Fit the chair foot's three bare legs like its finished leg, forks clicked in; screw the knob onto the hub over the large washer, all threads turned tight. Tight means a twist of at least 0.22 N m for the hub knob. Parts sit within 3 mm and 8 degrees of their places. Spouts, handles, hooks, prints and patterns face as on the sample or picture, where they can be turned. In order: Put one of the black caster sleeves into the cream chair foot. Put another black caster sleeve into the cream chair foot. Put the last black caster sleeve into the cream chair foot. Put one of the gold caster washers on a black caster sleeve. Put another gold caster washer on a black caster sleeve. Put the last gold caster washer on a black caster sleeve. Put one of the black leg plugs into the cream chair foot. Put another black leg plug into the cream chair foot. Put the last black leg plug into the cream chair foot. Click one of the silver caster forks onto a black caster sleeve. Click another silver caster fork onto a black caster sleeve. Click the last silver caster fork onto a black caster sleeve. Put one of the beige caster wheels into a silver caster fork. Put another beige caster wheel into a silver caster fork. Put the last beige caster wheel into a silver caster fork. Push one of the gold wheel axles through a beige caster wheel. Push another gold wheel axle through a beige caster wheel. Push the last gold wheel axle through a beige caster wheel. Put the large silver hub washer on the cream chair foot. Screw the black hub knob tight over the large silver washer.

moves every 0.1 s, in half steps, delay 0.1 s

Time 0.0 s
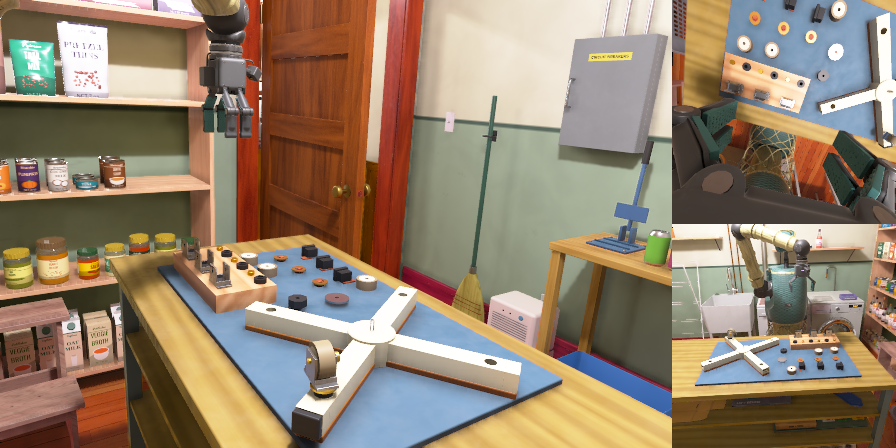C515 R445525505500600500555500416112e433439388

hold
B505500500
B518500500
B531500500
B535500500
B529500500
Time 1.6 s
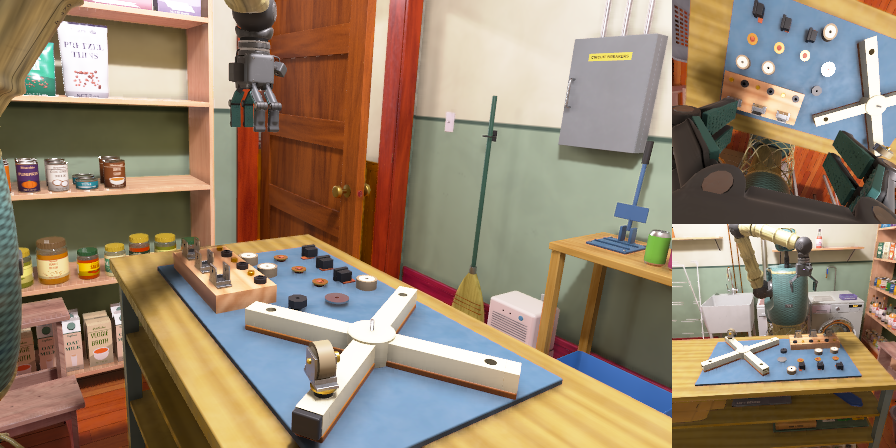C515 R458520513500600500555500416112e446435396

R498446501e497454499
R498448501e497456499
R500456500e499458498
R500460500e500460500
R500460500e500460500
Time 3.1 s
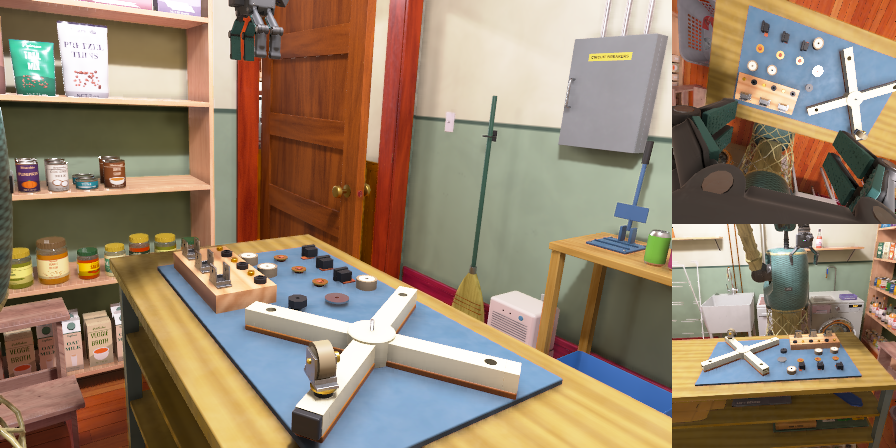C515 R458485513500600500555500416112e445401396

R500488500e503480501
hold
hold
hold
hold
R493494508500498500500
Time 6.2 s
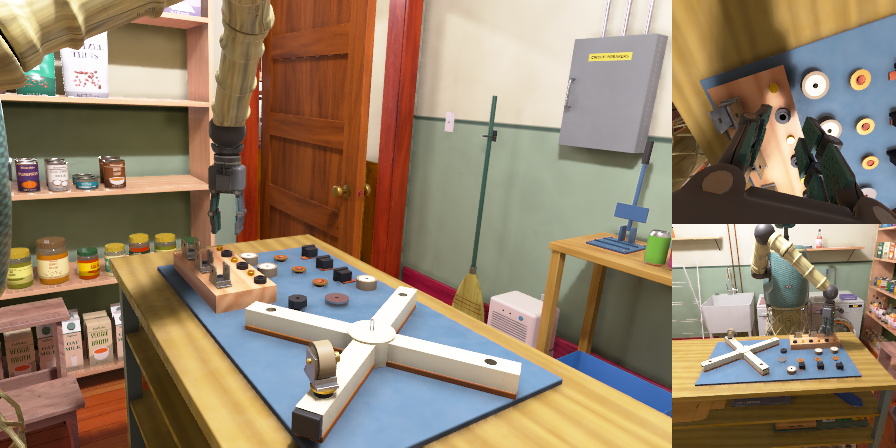C515 R437588545500600500600500502042e464452458

R497540499
R500522500
hold
R500502500
hold
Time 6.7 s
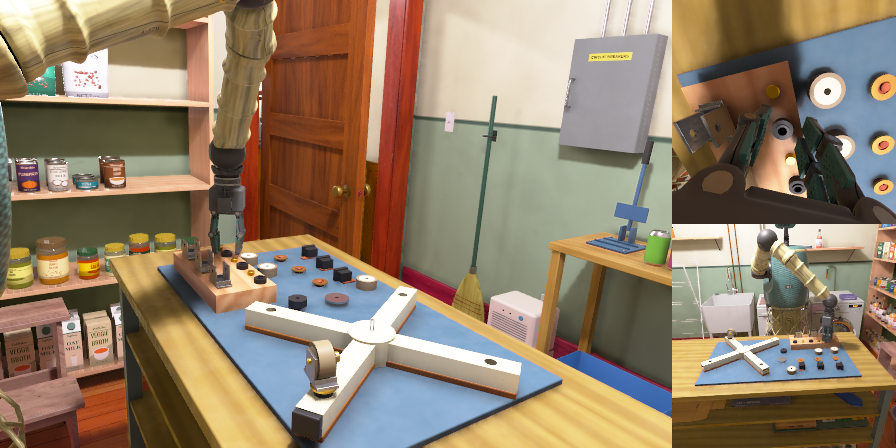C515 R436596545500600500600500505043e464456461

hold
hold
R499502498
R498504496
R498506496
R497506499
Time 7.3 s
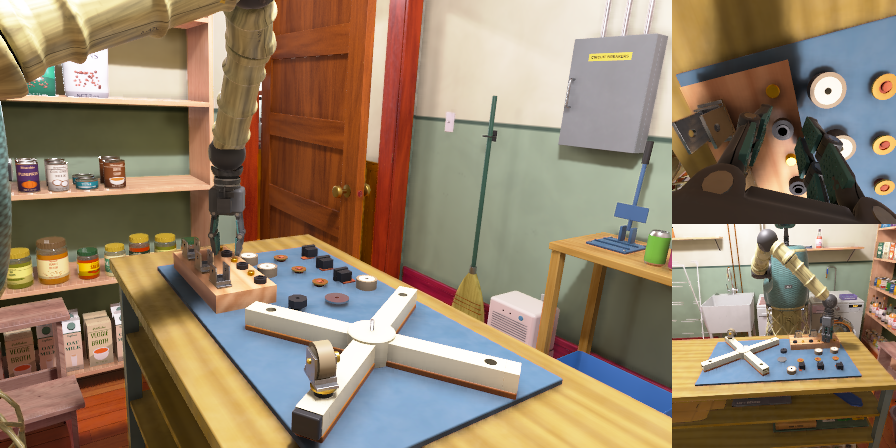C515 R436596545500600500600500505042e464456461

R497504499
hold
R499500498500500500460
R500500500500500500460
R500500500500500500460
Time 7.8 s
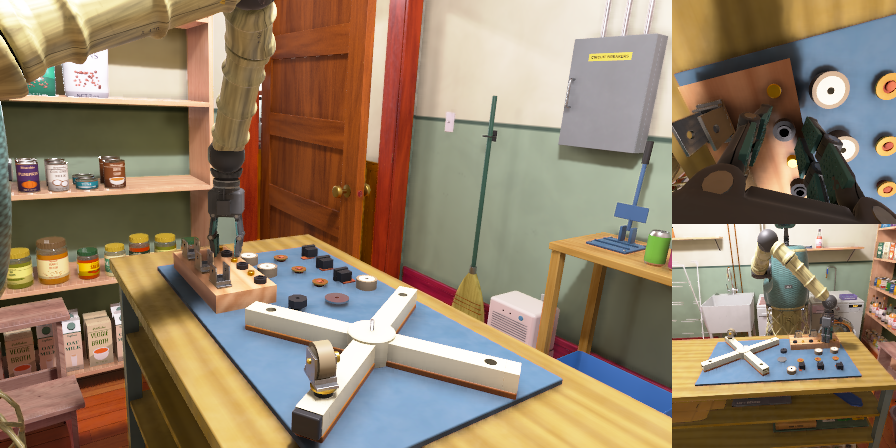C515 R436597544500600500600500505038e464457461

R500500500500500500471
hold
hold
R500488500
R500476500
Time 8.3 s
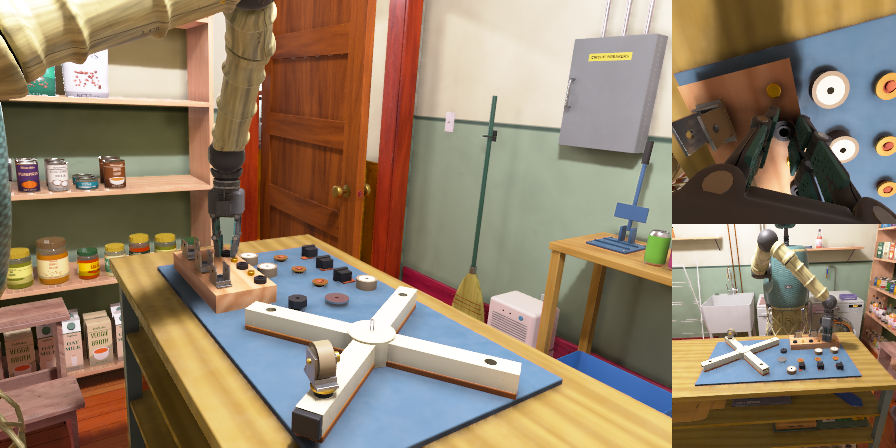C515 R436596545500600500600500505024e464456461

R499460498
R499452498e504474480
R501450497e506474477
R504456494e506476477
R509470478
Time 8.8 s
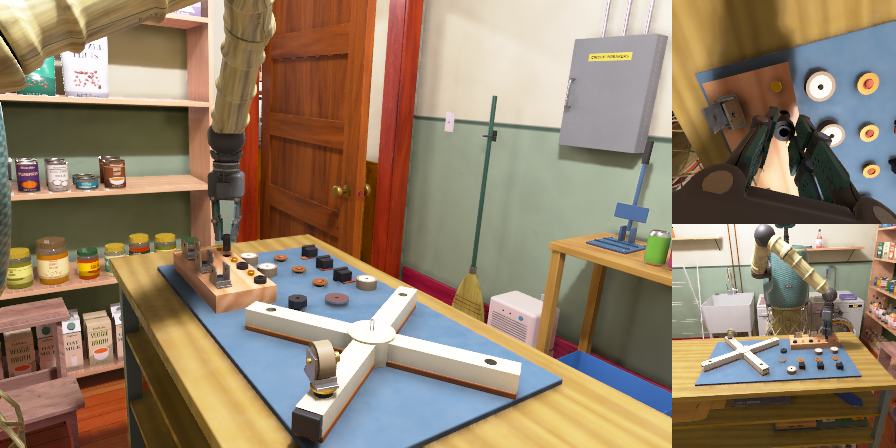C515 R436585544500600500600500505024e465449456

R520482459
R530488439
R536490424e529474437
R540492414e534476428
R544496407e531476427
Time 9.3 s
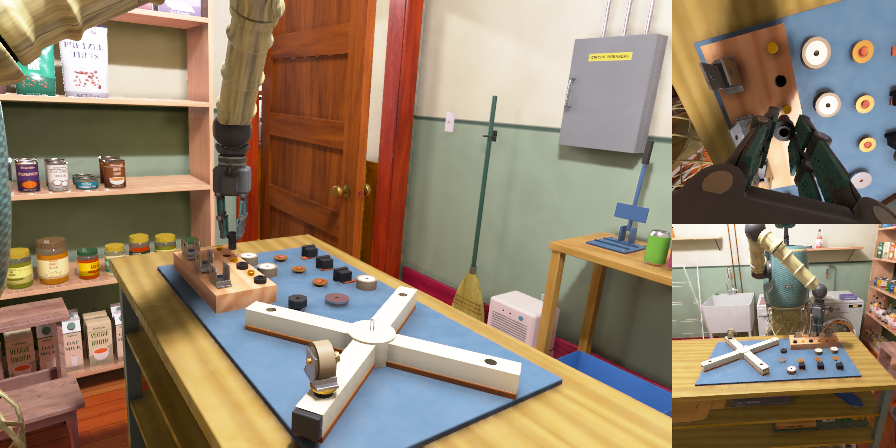C515 R445581526500600500600500505024e471442441

R545498409e529476428
R543500410e527480427
R543500410e524482426
R545500409e523482424
R544500407e522486422
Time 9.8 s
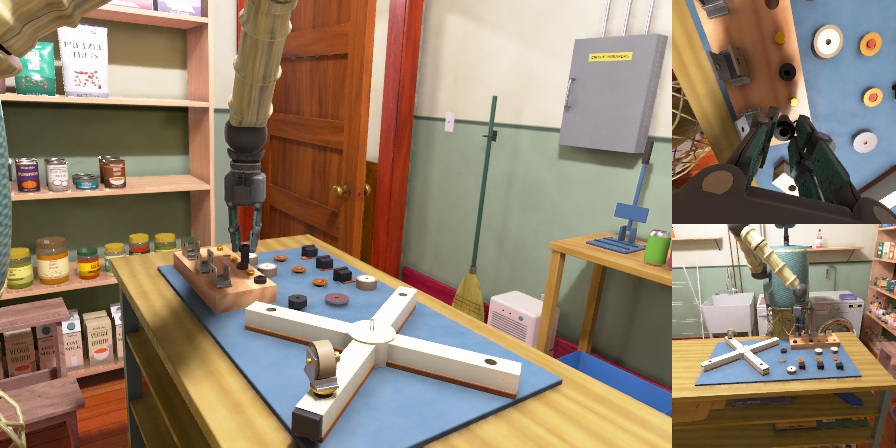C515 R457581501500600500600500505024e478436420

R543502410e519488421
R543504410e518490422
R541506411e518494422
R540510414e515498426
R537516422e513502436
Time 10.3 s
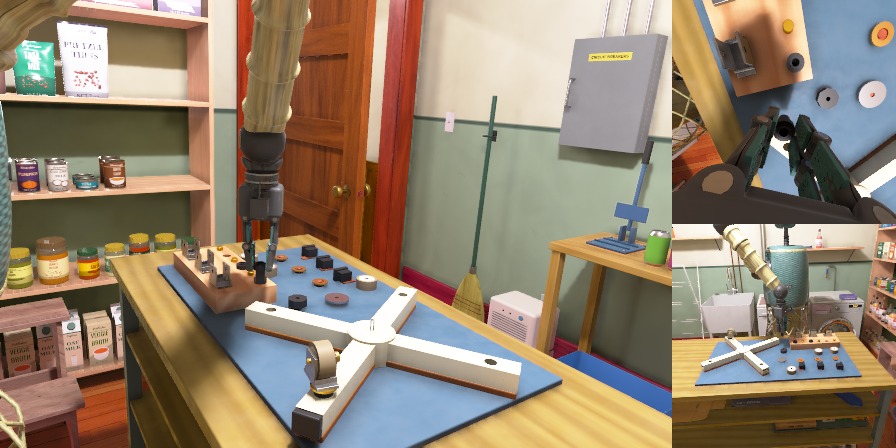C515 R469582476500600500600500505024e483434398

R530520439
R521520456
R511518477
R505512491
hold
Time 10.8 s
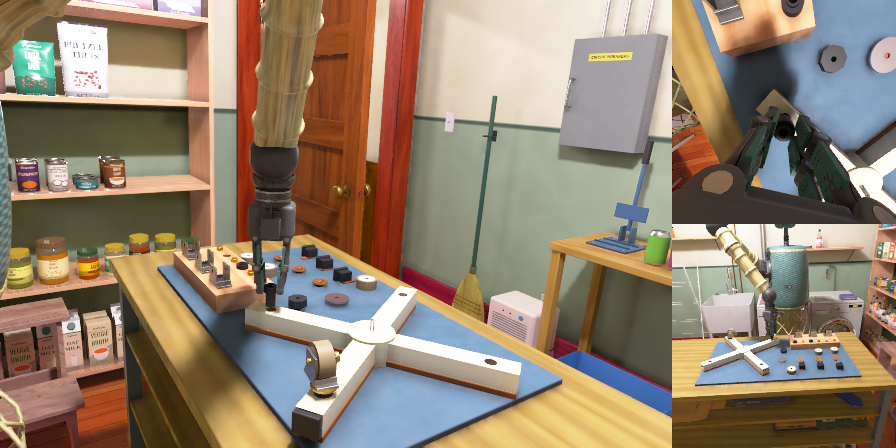C515 R474587466500600500600500505024e485435391

R500502500500498500500
R498500501
hold
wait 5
R500502500
R502504499
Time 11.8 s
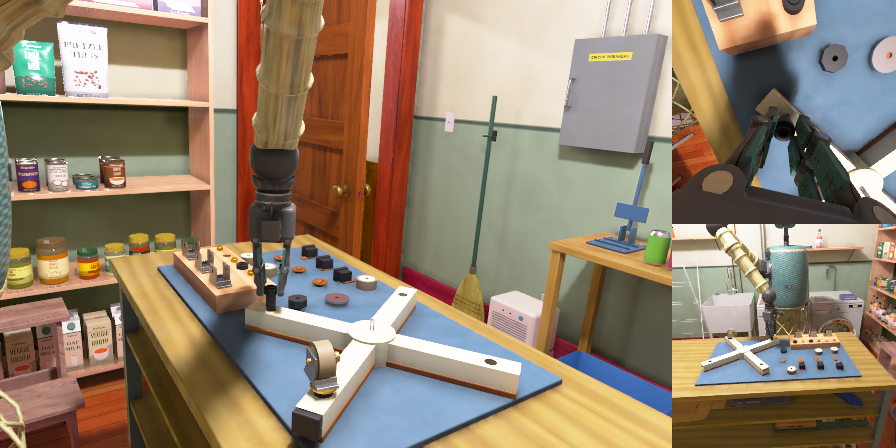C515 R474587466500600500600500506024e485436391

R502506499
R500506500
R498506501
R498506501
R500508500
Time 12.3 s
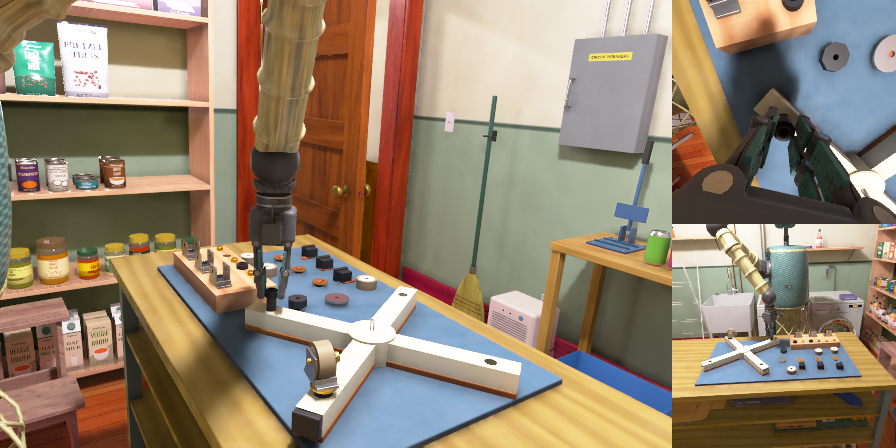C515 R474589466500600500600500506024e486436392

R500508500
hold
R500506500
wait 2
R500510500
R500512500e506510504
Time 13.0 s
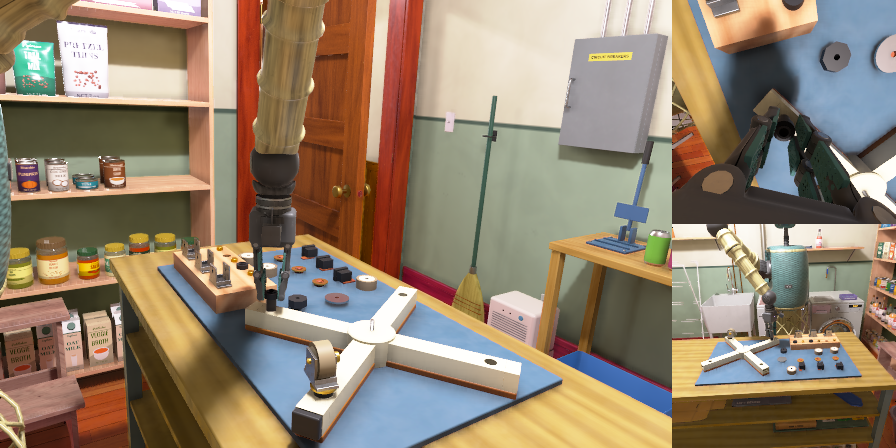C515 R475590466500600500600500506024e486437393

hold
hold
R500506500
R500502500500500500511
hold
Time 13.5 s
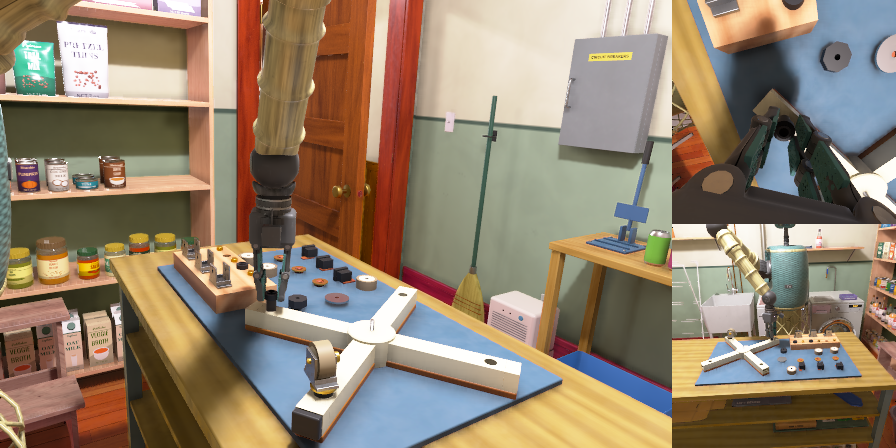C515 R475590466500600500600500506028e486437393

hold
hold
hold
R500492500
R500486500
R498484501
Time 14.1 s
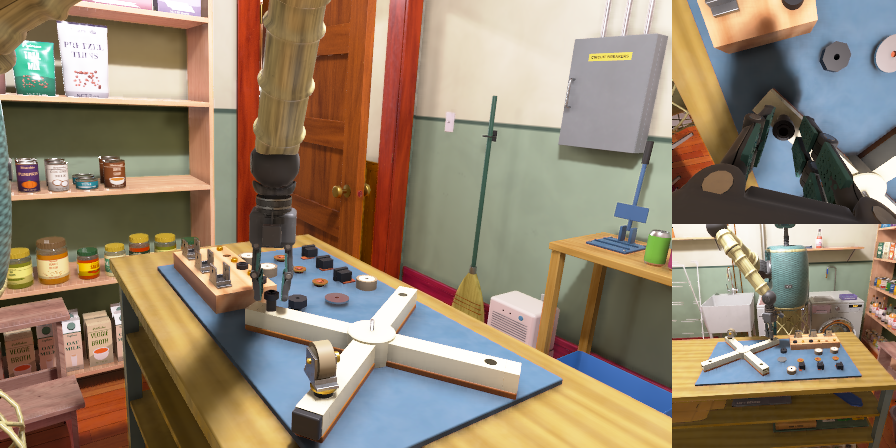C515 R475589466500600500600500506035e486436392

R498486501
hold
R500498500
hold
R500498500500500500483
hold
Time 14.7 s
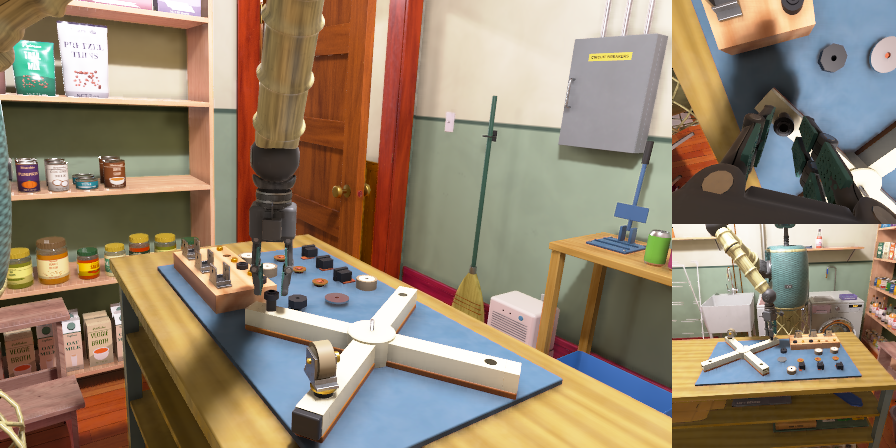C515 R475587466500600500600500506035e485435391

R498500501
hold
R500504500
R500510500
R500516500
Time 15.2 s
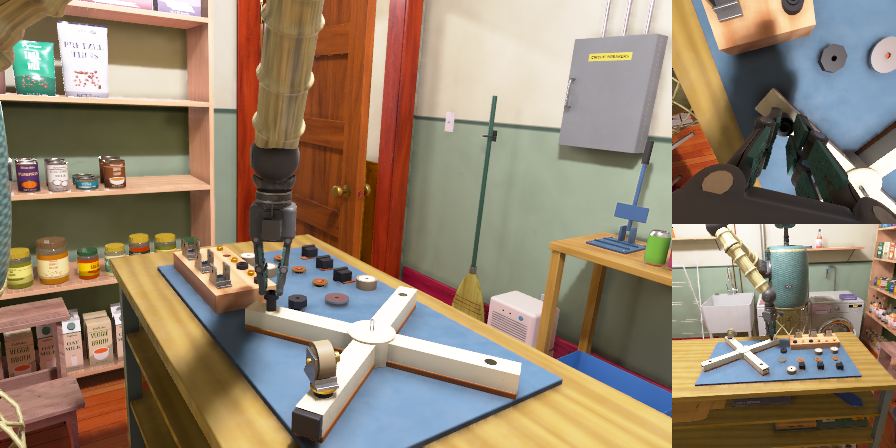C515 R475588466500600500600500506018e485436391

R498520501
R498526501e509516513
R500530500
R502528499
hold
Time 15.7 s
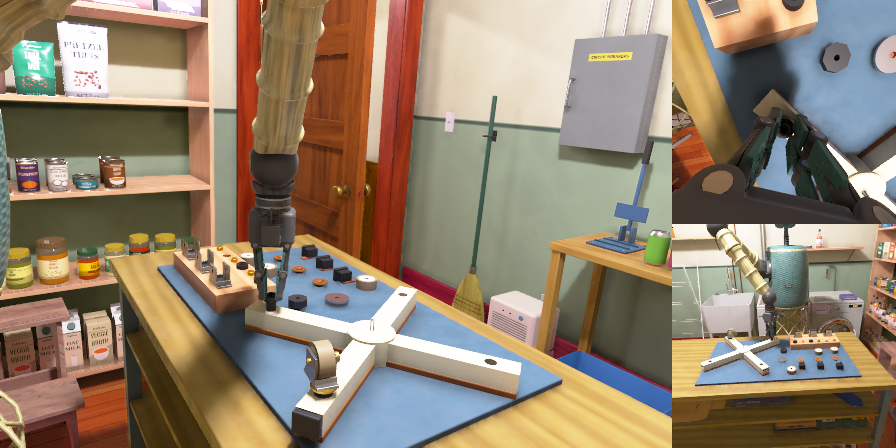C515 R474590466500600500600500506018e486437393

R500520500
hold
hold
R500524500
R500530500
R500534500
